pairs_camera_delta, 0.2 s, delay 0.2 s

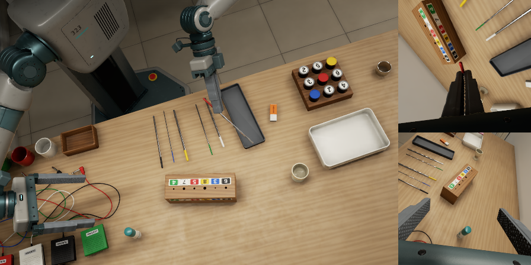R -295 174 969, 85 4 53, 35 71 -61, 128. L 56 -71 1100, 24 88 41, 37 -47 80, 3. Camera 1185, -14 -37 -92

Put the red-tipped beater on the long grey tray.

R: position x=+0 y=+0 z=+0 rotation rx=-0.1 ry=+0.0 rz=+0.0 | L: position x=+22 y=-28 z=+40 rotation rx=+3.9 ry=+18.4 rz=+6.2 grip=-3
